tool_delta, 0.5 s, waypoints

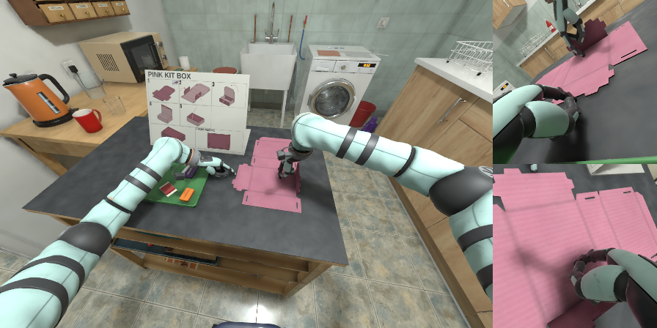R 139 436 346, 12 88 -47, -21 48 85, 0, tips 28 66 79, 24 91 102, 4 33 54. L -97 477 398, 27 96 -7, -91 23 -35, 0, tips 28 -66 79, 24 -90 103, 4 -33 54. Base. Head 2 31. Camera 470, -1 71 70, 100 1 0

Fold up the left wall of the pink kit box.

R500501504502500500500t500499500i503505499m500500500 L504493504518512501501t500499500i503493496m500500500 B500500500
